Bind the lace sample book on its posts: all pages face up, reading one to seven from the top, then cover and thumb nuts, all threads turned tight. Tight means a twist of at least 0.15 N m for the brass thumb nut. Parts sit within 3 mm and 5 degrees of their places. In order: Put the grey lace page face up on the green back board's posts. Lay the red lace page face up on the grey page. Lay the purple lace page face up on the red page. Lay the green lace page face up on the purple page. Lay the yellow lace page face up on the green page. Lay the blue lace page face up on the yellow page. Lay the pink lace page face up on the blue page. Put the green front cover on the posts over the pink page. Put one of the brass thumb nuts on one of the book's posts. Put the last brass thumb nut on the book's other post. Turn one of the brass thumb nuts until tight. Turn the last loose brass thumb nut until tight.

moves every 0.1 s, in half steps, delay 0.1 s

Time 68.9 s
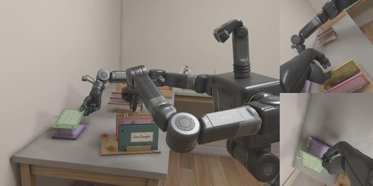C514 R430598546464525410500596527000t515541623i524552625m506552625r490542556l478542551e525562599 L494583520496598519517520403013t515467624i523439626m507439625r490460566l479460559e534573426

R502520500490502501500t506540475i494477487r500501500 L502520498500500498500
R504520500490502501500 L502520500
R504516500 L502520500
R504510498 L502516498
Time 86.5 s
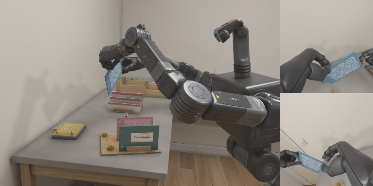C514 R479543543471527408404492528012t515534625i524561625m506561626r490540566l479539560e567555635 L469537508492580559595524481000t515458623i523446625m507446625r490457555l478458551e537547421

R497502484t500505500i500495500m500495500
Rt500505500i500495500m500495500
Rt500506500i500494500m500495500
Rt500503499i500497499m500499499
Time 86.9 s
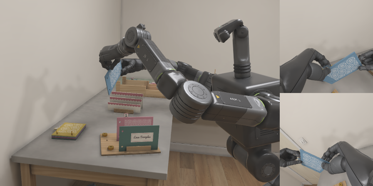C514 R478544540470527408404492528001t515539625i524555626m506555626r490540566l479539560e566554634 L469537508492580559595524481000t515458623i523446625m507446625r490457555l478458551e536547421

Rt502519492i498492496m500492495r500500499l500500499
Rt504535481i496485492m499485490r500500497l501500497
Rt507544472i494479489m498479487
Rt506542473i494479489r500500497
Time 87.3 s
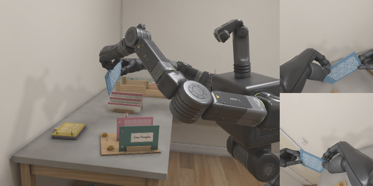C514 R478544540470526408404492528000t515542624i525554625m505554625r490540564l479539558e566554634 L469537508492580559595524481000t516458623i523446625m507446625r490457555l478458551e536547421

Rr500500497l501500497
hold
Ri494478488r500500497
Rr500501497l500500498 Lt505462476i495524487
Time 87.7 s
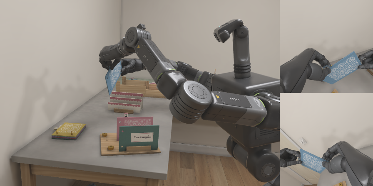C514 R478544540470526408405492529000t515542624i524554625m506554625r490540560l479539555e566554634 L469537508492580559595524481000t516458623i523446625m507446625r490457555l478458551e536547421

Lt502479490i498513494m498512494
Lt500499500i500500501m500501500
Rr500501498l500501498 Lt500501500i500499500m500499500
Lt500501500i499498500m501498500
Lt500501499i499498499m500498499
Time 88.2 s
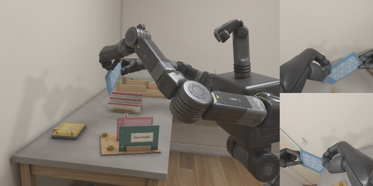C514 R478544540470527408405492529000t515542624i525554625m506554625r490541558l479540552e566554634 L469537508492580559595524481001t516461624i524445626m507445625r490457555l478458551e536547421

Rr500501499l500501499 Lt500501499i499497499m500497499
Lt500505500i500495500m500495500r500502504l501502502
Lt500506500l500501503
Rr499501499l500501500 Lt500505501r500502507l501502506
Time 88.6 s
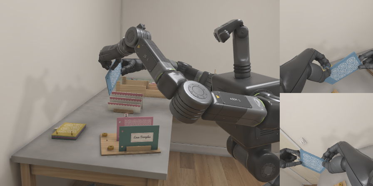C514 R478544540470527408405492529000t515542624i525554625m506554625r490542557l478541551e566554634 L469536508492580559595524481008t515464624i523441625m507441625r490458557l478459552e537547421

Lr500500504l500501503
R504498498 L502494496t500500501r500500503
R504502502 L502486492r500500502l501501503
R502510506 L501478488r500500502
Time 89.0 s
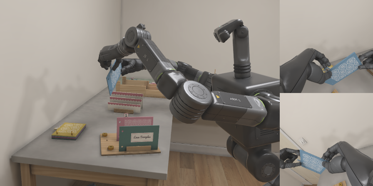C514 R478544540470527408404492528000t515542624i525554625m506554625r489543556l478542551e566554634 L469536508492580559595524481013t515467625i523439625m507439625r490459562l478460556e537547421

R501518510500500498500 L501474482r500500502
R491530511495504488500 L505484484496506504500r500500502l500500502
R475540511491508474500e490496497 L511506487492518508500
R454550509486514459500e469486490 L520538495485534513500r500501501
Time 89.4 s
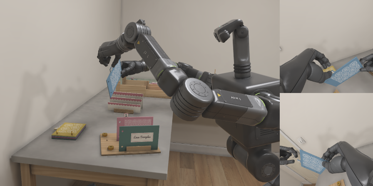C514 R476549543470526408405498530000t515542624i525553625m506554625r489543556l478542551e566555634 L470533505493581558594525477012t515467625i523439625m507439625r490459565l479461559e537546420

R436556506479520445500e451478479 L530568500475550517500
R422564502474522433500 L538590506469564524500
R416564503474524429500 L543596510467570526500
R416566503474524427500 L545600512468572528500
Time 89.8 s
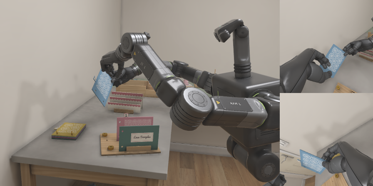C514 R462562544469525408418541539000t515542624i525554625m506554625r489543556l478542551e555551628 L476548505501590544575529440012t515467625i523439625m507439625r490460566l479461560e536556419

R414566505474526425500 L547602511466572528500
R416564505474526427500 L542596508469564524500
R416564503474526429500 L536588506475554519500
R422564500476524433500 L526576503483538513500e498528506
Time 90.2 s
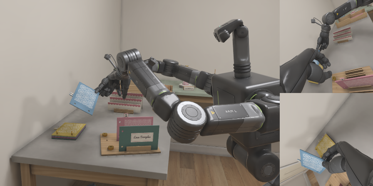C514 R443576545466525410459583539000t515542624i525554625m506554625r489543556l478542551e537550614 L484570507500598522532521408012t515467625i523439625m507439625r490460566l479461560e535565422

R434564500479520443500 L514560501490520509500
R452562501484514459500 L508544500496508504500
R472558504491510476500e467526452 L506528500
R488546503495506490500e482518473 L504514498
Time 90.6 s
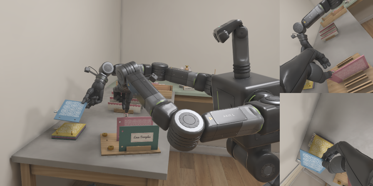C514 R431590545465526410497596529000t515542624i525553625m506554625r489543556l478542551e526555600 L487582507497599516518516403012t515467625i523439625m507439625r490460566l479461560e535570421

R498530502 L502502498500500500500
R502518500 L502498498
hold
hold
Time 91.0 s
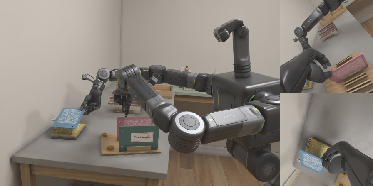C514 R430597545464526411500596528000t515542624i525554625m506554625r489543556l478542551e525557599 L487583507497599516518516403012t515467625i523439625m507439625r490460566l479461560e536570421

hold
hold
R504496500
hold
R502500500498500498500t507541474i494478488 L502500498
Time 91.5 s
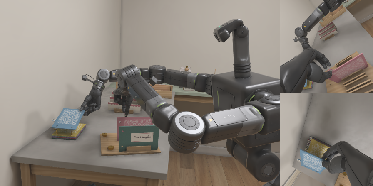C514 R430597546464526411500596528000t515542624i525553625m506554625r489543556l478542551e525557599 L487583507497599516518516403012t515467625i523439625m507439625r490460566l479461560e536570421

R502508500494502498500 L502506498
R504518500490502497500 L502514498
R504522500490502497500 L504522498
R502518500490502497500 L504522498498502500500
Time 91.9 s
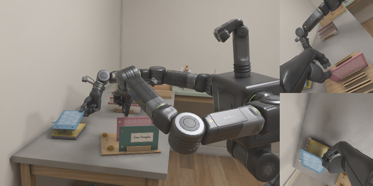C514 R430600546463523410502597523000t515542624i523554625m506553624r489543556l478542551e525560599 L487585507497599516518516403012t515467625i523439625m507439625r490460566l479461560e536572421

R502510498 L502518498
R504506498 L502510500
R504508498502500502500
R504510498504500500500
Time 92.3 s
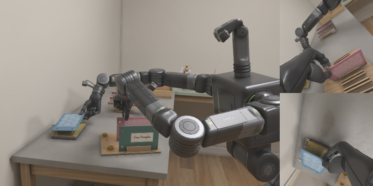C514 R430602546463520409503598520000t515542624i523554625m506553624r489543556l478542551e525562599 L487589507498599515517515403012t515467625i523439625m507439625r490460566l479461560e536573421

R502506496508500500500 L502498498
R502502496508500500500
R502500496506500500500
R504498498504500500500
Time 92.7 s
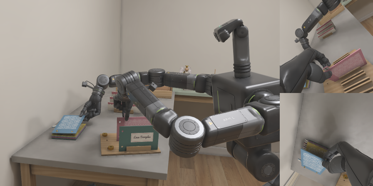C514 R429604545463524410503597525000t515542624i523554625m506553624r489543556l478542551e524561598 L487589507498599515517515403012t515467625i523439625m507439625r490460566l479461560e536574421

R504496498
hold
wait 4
R504494500
hold
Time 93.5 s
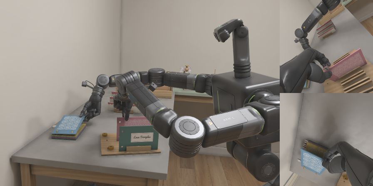C514 R430604545463525411504597526000t515542624i523554625m506553625r489543556l478542551e524561598 L487589507498599515517515403012t515467625i523439625m507439625r490460566l479461560e536574421

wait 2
R504498498502500500500t503522490i498488495m499490495 Lt500494500i500505500m500505500
R502496498504500500500t500499500i500499500m500499500
R502496496508498498500i500501500m500501500 Lt500494500i500506500
R502496496512498495500t500499500i499502500m500502500 Lt500494500i500506500m500505500
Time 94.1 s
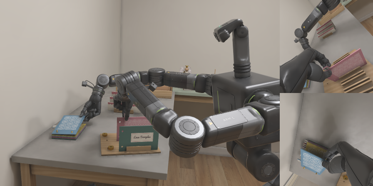C514 R430604545463527411504596527000t515540624i524555625m506554625r489543556l478542551e524560598 L487589507498599515517515403004t515462625i524443626m507443625r490460566l479461560e536574421

R502496494518500491500t500500499i499502499m500502499 Li500506500m500505500
R502494494524502491500t500498499i500503499m500502499 Lt500498499i500501499m500503500
R502494494526500491500t500490500i500509500m500509500r500498503l501498502 Lt501481492i498509496m499507496r500500499l500500499
R502496500526500491500t500485500i501513500m500515500r501497504l501497503 Lt504464481i496516492m498514491r500500497l501500497
